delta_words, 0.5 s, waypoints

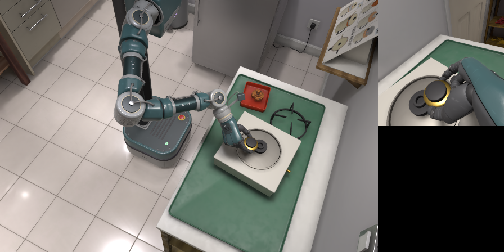R 269 1070 574, 72 69 -6, -8 0 -100, 34, tips 15 13 124, 15 79 125, 6 45 62, -10 43 55, -22 42 51. Base. Camera 1216, 3 85 52, 100 -3 0

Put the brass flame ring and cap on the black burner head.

R right 43 down 4 away 10 cw 6 tipright 2 close 15t502520497i502480496m500500500r500499500l500500500 B500500500
